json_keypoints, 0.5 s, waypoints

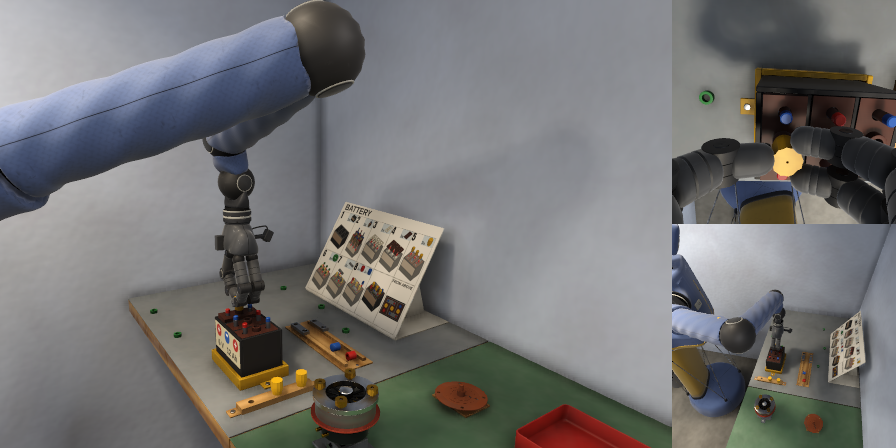R 619 -228 137, -5 -5 -100, -29 -96 6, 11, tips 0 -18 158, 15 14 160, -15 16 161. Base. Camera -54 -1042 558, 76 61 -23, 63 -78 1
{"arm": {"points": [624.7, -222.4, 256.8, 623.0, -213.8, 136.2, 614.3, -243.0, 138.1], "thumb": [0.0, -18.1, 157.8], "index": [15.2, 14.0, 159.8], "middle": [-15.2, 15.8, 160.8]}, "base": [0.0, 0.0, 0.000]}

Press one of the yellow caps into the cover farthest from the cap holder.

{"arm": {"points": [625.4, -222.1, 248.9, 624.2, -209.4, 127.9, 613.4, -247.2, 130.5], "thumb": [0.0, -23.0, 157.8], "index": [15.2, 19.2, 159.9], "middle": [-15.2, 21.2, 160.9]}, "base": [0.0, -0.1, 0.000]}
